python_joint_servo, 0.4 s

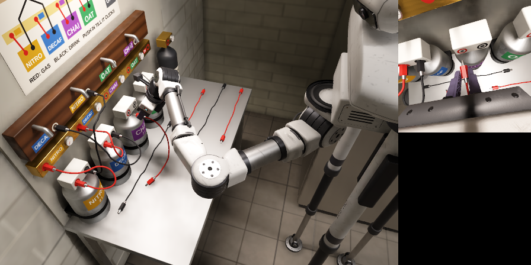R joints -51 87 80 107 -62 -81 -55, 844 -17 238, 55 1 -83, -1 -100 -1, 17. Torso joints 646. Base. Camera 357 671 987, 25 -64 -73, -95 -32 -4
arm.servo_j([-0.887, 1.513, 1.405, 1.875, -1.077, -1.419, -0.961])
arm.gripper.move(0.017)
torso.move(0.646)
base.move(0.000, 0.000, 0.000)

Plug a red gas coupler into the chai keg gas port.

arm.servo_j([-0.845, 1.516, 1.405, 1.809, -1.088, -1.423, -0.943])
arm.gripper.move(0.000)
